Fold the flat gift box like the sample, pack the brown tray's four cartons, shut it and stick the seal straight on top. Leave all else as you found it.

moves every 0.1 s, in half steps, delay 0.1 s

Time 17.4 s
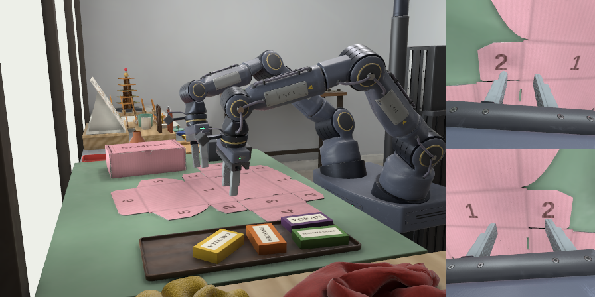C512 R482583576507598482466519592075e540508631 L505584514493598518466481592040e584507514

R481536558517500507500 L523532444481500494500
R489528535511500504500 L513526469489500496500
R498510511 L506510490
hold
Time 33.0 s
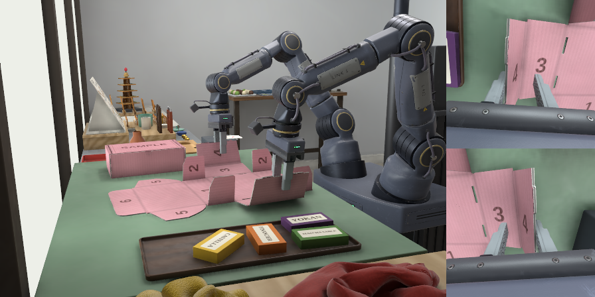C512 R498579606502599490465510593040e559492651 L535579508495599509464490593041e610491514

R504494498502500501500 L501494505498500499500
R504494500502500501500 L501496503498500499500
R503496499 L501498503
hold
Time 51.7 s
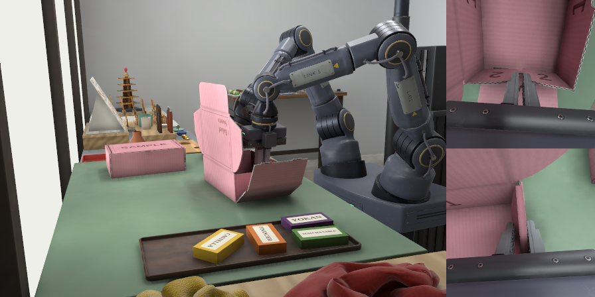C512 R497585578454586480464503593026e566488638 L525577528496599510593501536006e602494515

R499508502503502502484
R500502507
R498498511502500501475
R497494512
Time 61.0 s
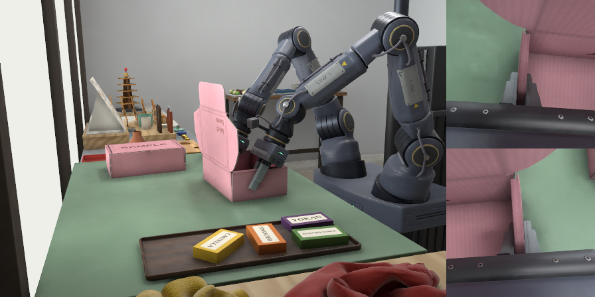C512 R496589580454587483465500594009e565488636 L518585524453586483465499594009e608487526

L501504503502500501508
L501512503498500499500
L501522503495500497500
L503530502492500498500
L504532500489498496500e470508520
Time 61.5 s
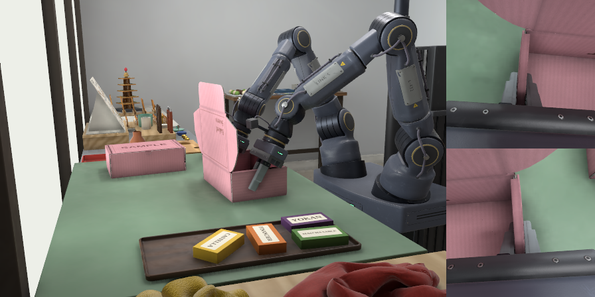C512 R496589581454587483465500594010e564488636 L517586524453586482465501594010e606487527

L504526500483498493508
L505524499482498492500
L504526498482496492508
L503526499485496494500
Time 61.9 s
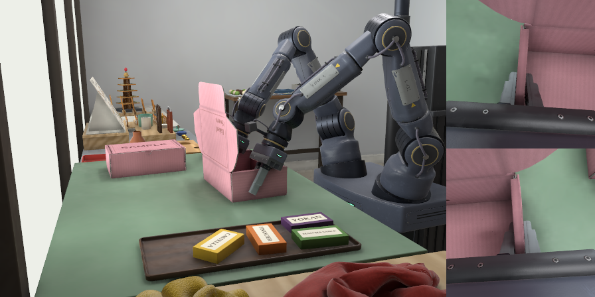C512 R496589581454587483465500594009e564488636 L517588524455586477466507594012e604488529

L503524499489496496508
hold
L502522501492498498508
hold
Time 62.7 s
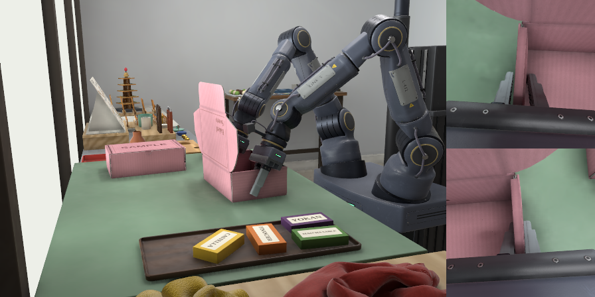C512 R496589581454587483465500594009e564488636 L518589524457587475466511594030e603488529

R497486501498500503531 L494484499514498508506
R509452505 L506450501
R519416506 L520416505502500504528
R524396511500496500500 L529398505499498502500
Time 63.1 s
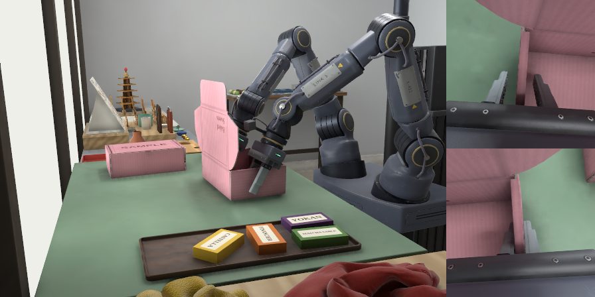C512 R496585581453587483465500594009e566488638 L517585524454587483465500594040e607488525

R521404519504492498500 L531406495501496498500
R511424536510480494500 L538426466504488493500
R502452552517466491500 L549456436507480488500
R492472562519458490500 L556478415508474486500
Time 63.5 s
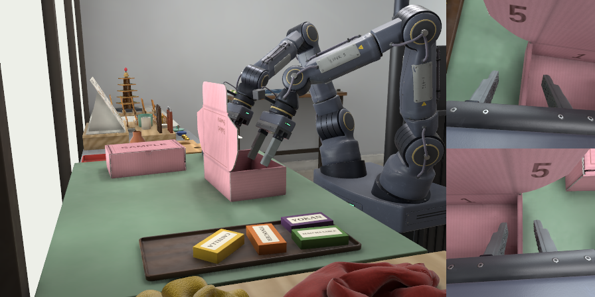C512 R500566585456588482459498591040e574484649 L523566522455588482462499592068e621484523

R488482565520456489500 L557488408509472484500
R489488563520456489500 L552494405509472484500
R489490563520456489500 L541496404508472486500
R490490566522456490500 L522496402507470488500
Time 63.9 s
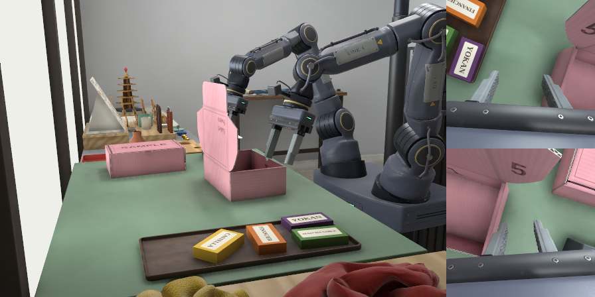C512 R498561598468593483433490573040e574485656 L534563504469593481445499583068e628484519

R490488566522454490500 L497496401507470488500
R489490559518454489500 L466498411505476491500
R490492557516454488500 L445500420502480497500
R492494553513452489500 L428502429498482499500
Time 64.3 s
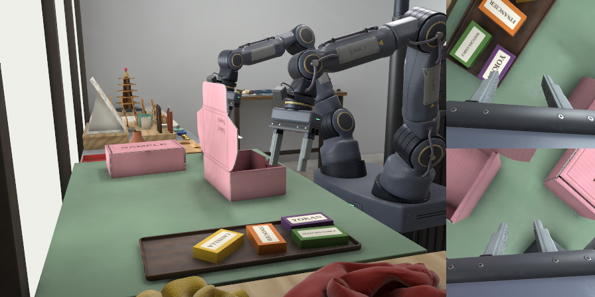C512 R495559611480597489412487546040e572486658 L534562484480596481429500570068e619487516

R494496550510452487500 L421502434498484499500
R497500542507452488500 L421502436500484500500
R497500537503452488500 L420500435499484502500
R498500531503456488500 L425500441499486502500
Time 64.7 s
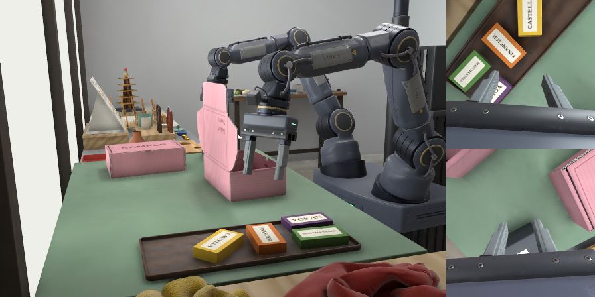C512 R493558621492599491401493513040e568488660 L519563469484596479421500561068e600496512

R499500530502462489500 L435498449499488502500
R500500523501470491500 L448498458499492502500
R502500513500484496500 L474498478
hold
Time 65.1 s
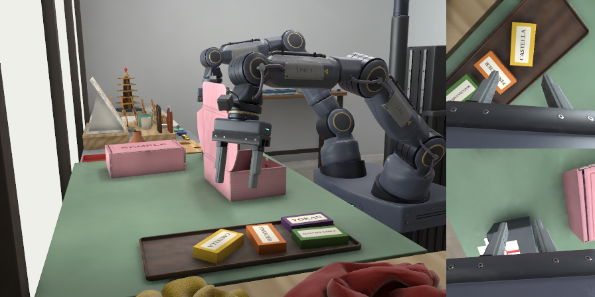C512 R492559627503600491401501485040e564491660 L505563458486596478416500554068e582513508

hold
L502496501499498502500
L500498500
hold
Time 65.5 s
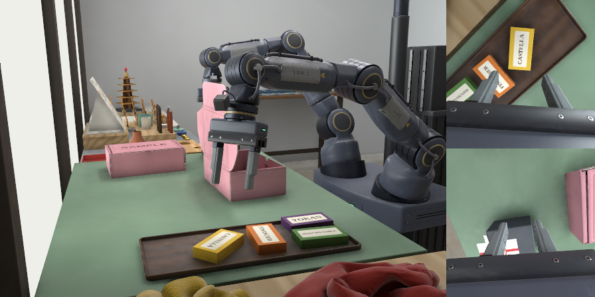C512 R493559627503600492402502482040e564491660 L504563457486596477416500554068e581515508

hold
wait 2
R501500503 L504498500
hold
hold
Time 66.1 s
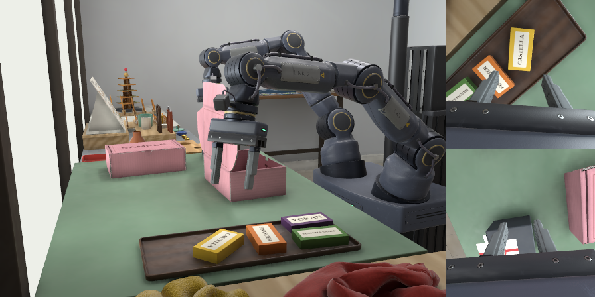C512 R492559628503600492402502483040e564491660 L504563457485596477415500553068e581515508

hold
B502502500
B511508501
R503498499 B521516502
B527520502
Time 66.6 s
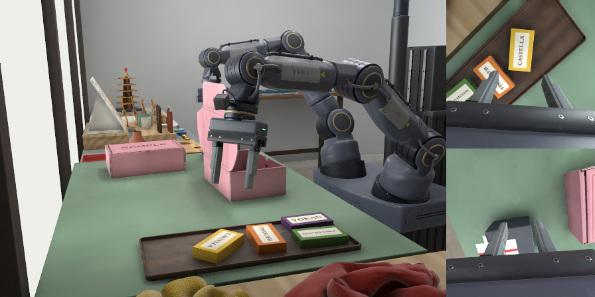C512 R492559627503600491402501483040e563491659 L503562456485596477415500553068e580515506

B522517502
B511508501
hold
hold
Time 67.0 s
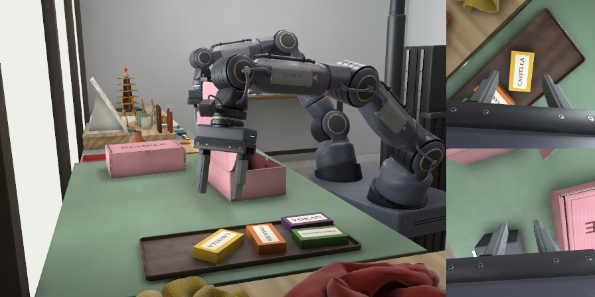C512 R485559615504600492402502482040e557491649 L497564445486596477415500553068e575515497

hold
hold
hold
hold
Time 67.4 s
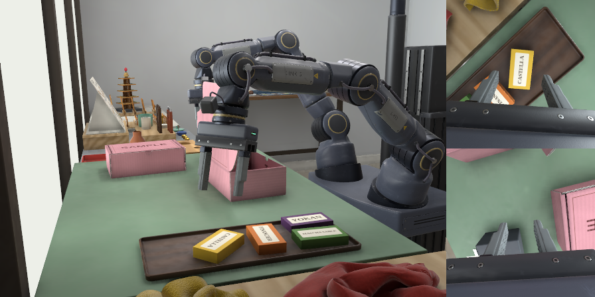C512 R486559617503600492402502482040e557491650 L498563446486596477415500553068e575515497

L502506501
L501542503
L501582503500502500500
L501594503
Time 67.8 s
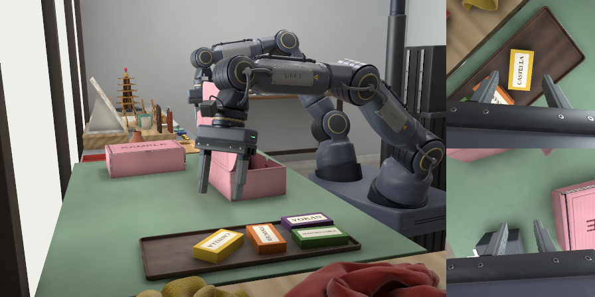C512 R486559617503600492402502482040e557491650 L498566446486596477415500553068e576514497

L501590503
L502576501
L502562501
L502534501
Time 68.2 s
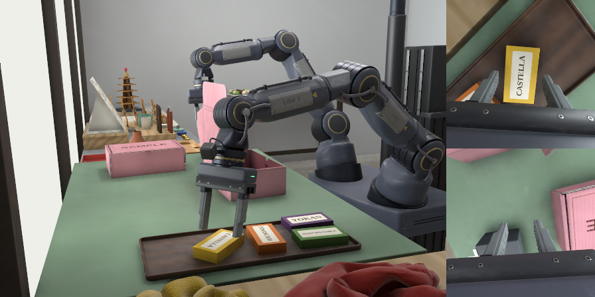C512 R486559617503600492402502482040e557491650 L498585447486596477416500554068e575516496

L502512501
hold
L503498502500500500497
L502498501500500500496
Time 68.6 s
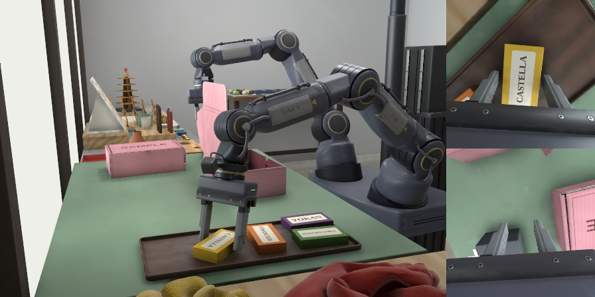C512 R486559617503600492402502482040e557491650 L498590446485596477416500553068e575517495

L502498501
L502498501500500500497
hold
L502498501500500500497
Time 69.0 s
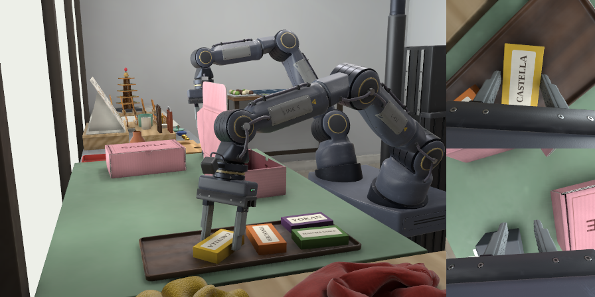C512 R486559617503600492402502482040e557491650 L498590447486596477415500553061e575517495

hold
L502498501500500500497
hold
L502498501500500500497
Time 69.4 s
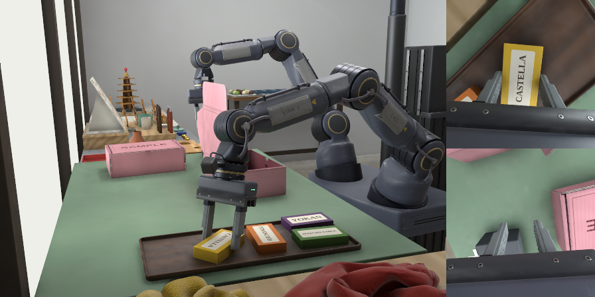C512 R486559617503600492402502482040e557491650 L498590447486596477415500553055e575517495

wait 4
L502454501
L503408502
L508382507
L519394515500502500500
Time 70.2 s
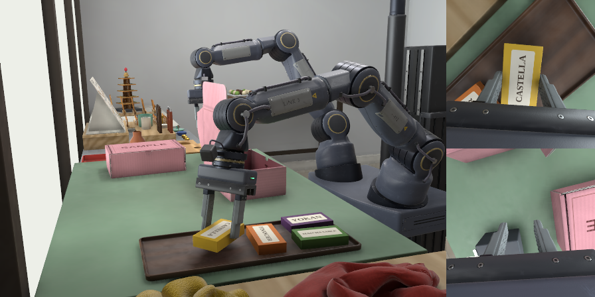C512 R486559617503600492402502482040e557491650 L498581447486596477416500553055e576515496

L540414535500506500500
L563442555500510500500
L577466570500512500500
L584486574500514500500
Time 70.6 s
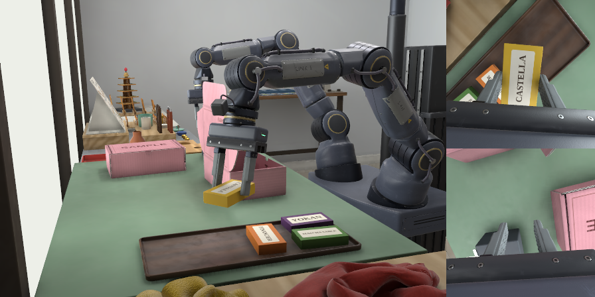C512 R486559617503600492402502482040e557491650 L505563453485596477418500557055e585503500

L584498574500514500500
L586500575500514500500
L583500576501512498500
L582500577501512498500
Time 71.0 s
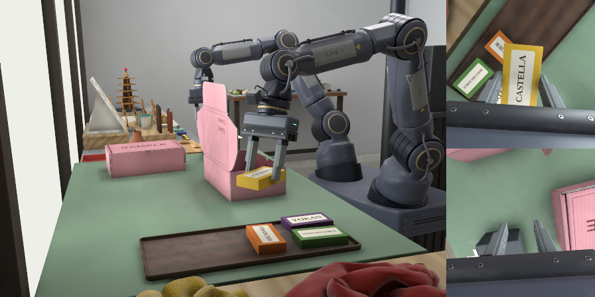C512 R486559617503600492402502482040e557491650 L522562469482596479424500565055e606489506

L574498584501514498500
L561498590500516500500
L537498600500516500500
L514498607501516498500
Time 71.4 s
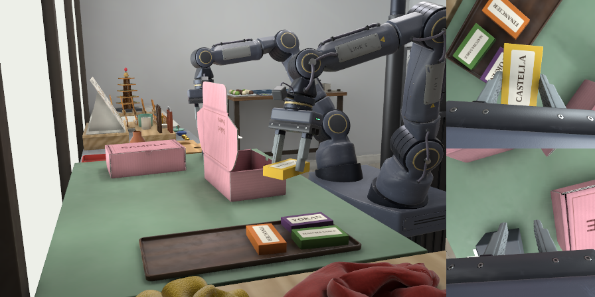C512 R486559617503600492402502482040e557491650 L537562486480596480431500572055e623483509

L488498609501516498500
L472498609501516498500
L464498606502516501500
L460496606502516501500
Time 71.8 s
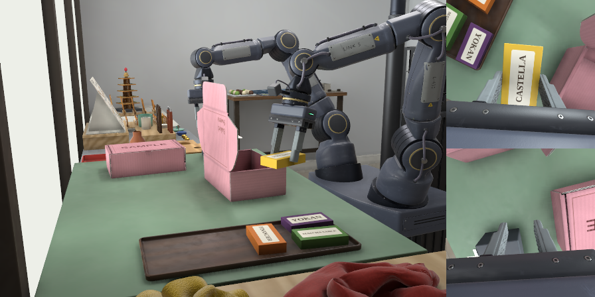C512 R486559617503600492402502482040e557491650 L536562508478596483439501580055e623483512

L460496606500516500500
L459496603500516500500
L460496602502514501500
L459496603502514501500
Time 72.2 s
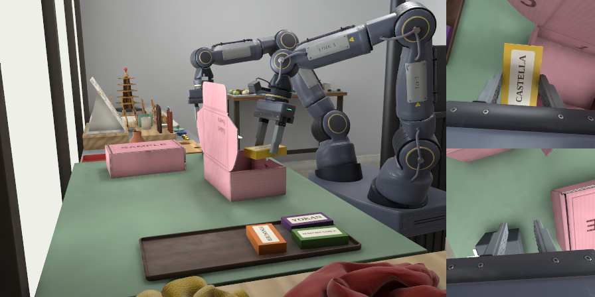C512 R486559617503600492402502482040e557491650 L527561530477596485449501586055e613483517

L460498606500516500500
L462500603500516500500
L463510601502516501500
L465526588502512501500
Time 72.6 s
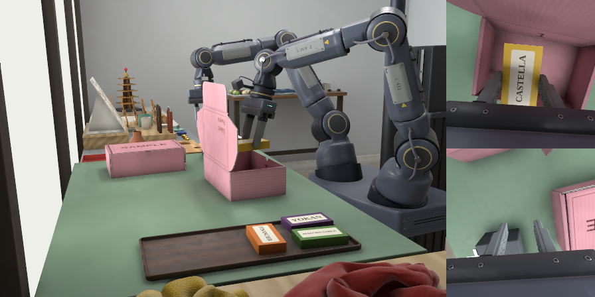C512 R486559617503600492402502482040e557491650 L518561552475596488459501591055e601485526

L476556562500508500500
L489582531500506500500
L499598509
L502596501
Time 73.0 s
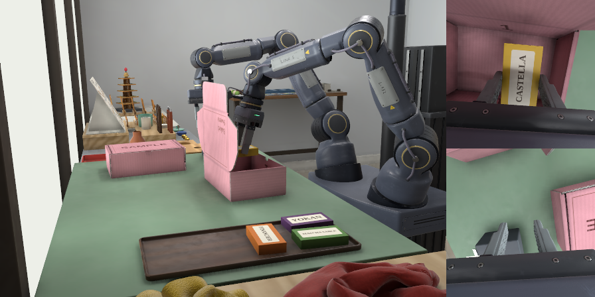C512 R486559617503600492402502482040e557491650 L512572566475596490465501594055e590489534

L503576499
L502552497501500503513e478514501
L501526498
L503508499
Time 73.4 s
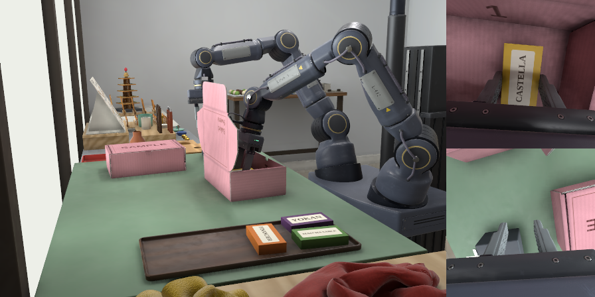C512 R486559617503600492402502482040e557491650 L512589566474596490465500594055e585493536

hold
hold
hold
hold
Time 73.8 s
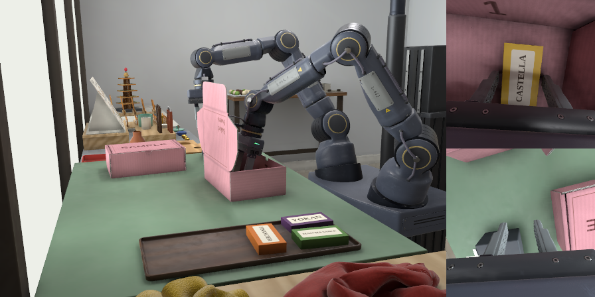C512 R486559617503600492402502482040e557491650 L512590566474596490466500594068e584493536

hold
hold
hold
L502498497
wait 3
L503456499
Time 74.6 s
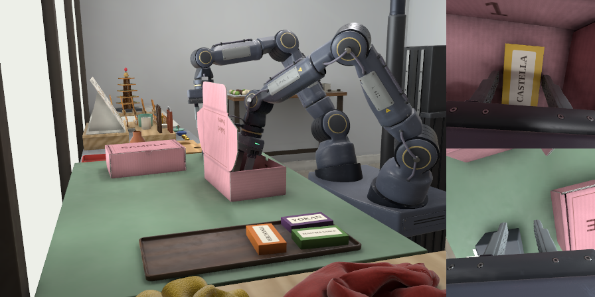C512 R486559617503600492402502482040e557491650 L512590566474596490465500594068e584493535

L503412499
L501390498500500500500
L504396493501498498500
L514414467502490497500
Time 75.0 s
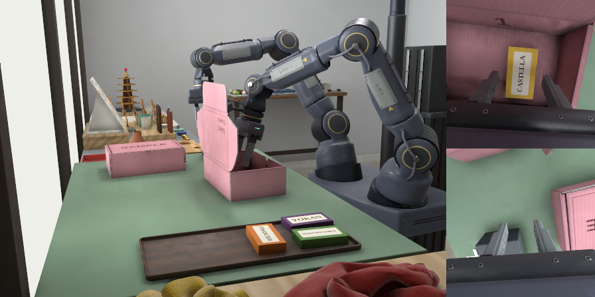C512 R486559617503600492402502482040e557491650 L512576566474596490465500594068e590490533

L526438439505480496500
L535464414506474494500
L541488404507470492500
L544498399507468492500
